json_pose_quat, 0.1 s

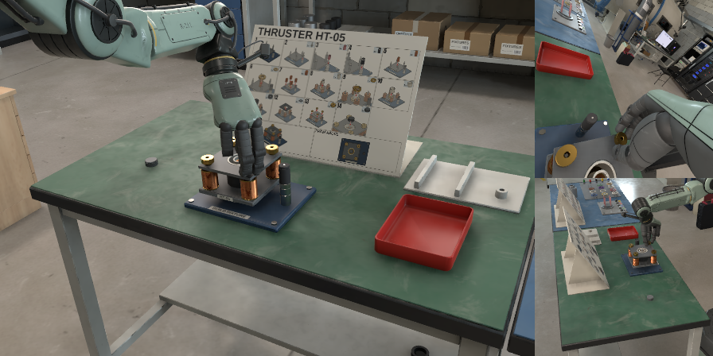R 615 98 112, 0 0 -100, -48 -88 0, 21, tips 20 36 149, 31 76 151, 8 76 150, -14 51 68. Base. Camera 18 -589 565, 60 64 -47, 71 -71 -5
{"arm": {"position": [0.615, 0.098, 0.112], "rotation": [0.002, -0.970, 0.245, 0.002], "gripper": 0.021, "thumb": [0.020, 0.036, 0.149], "index": [0.031, 0.076, 0.151], "middle": [0.008, 0.076, 0.150], "ring": [-0.014, 0.051, 0.068]}, "base": [0.000, 0.000, 0.000]}

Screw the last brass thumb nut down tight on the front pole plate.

{"arm": {"position": [0.615, 0.097, 0.112], "rotation": [0.001, -0.995, 0.096, -0.002], "gripper": 0.030, "thumb": [0.020, 0.031, 0.149], "index": [0.030, 0.082, 0.150], "middle": [0.008, 0.081, 0.150], "ring": [-0.014, 0.050, 0.072]}}
